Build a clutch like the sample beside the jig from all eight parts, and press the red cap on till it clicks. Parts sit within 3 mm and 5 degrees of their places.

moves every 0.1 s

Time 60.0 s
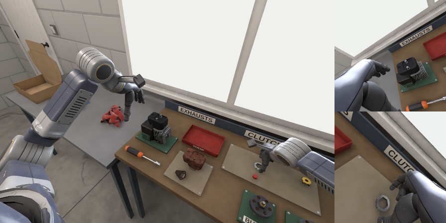C537 R601645349500600500544500590040t515509625i515584626m507543574r490540566l479539560e620577253 L470586368500600500466500406096t515512623i521394624m504394625r487393622l472396602e408583312

R500513499t500502500i500498500
R500510499t501511499i501489499m500500498r500501498l500501498e498503502
R500506499t500499500i500499500m500500501r500500501l500501500
R499503499t501510499i501488499m500500499r500500499l500500499
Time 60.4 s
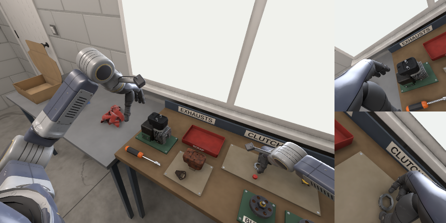C537 R601649349500600500544500590031t515515624i515577625m507543573r490540565l479539559e619579253 L470586368500600500466500406096t515512623i521394624m504394625r487393622l472396602e408584312

Rt500498500i500503500m499500501r500500501l500500501
hold
R500499499i499506500m500500501r500500501
hold
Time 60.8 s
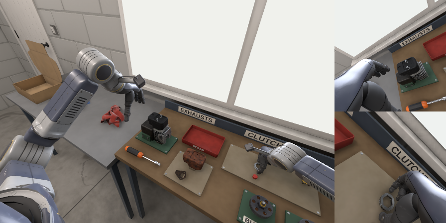C537 R601649349500600500544500590032t515514624i515579625m506543574r490540566l478539559e619580253 L470586368500600500466500406096t515512623i521394624m504394625r487393622l472396602e408584312

hold
hold
R500498499
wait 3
Rt499506500i500495500
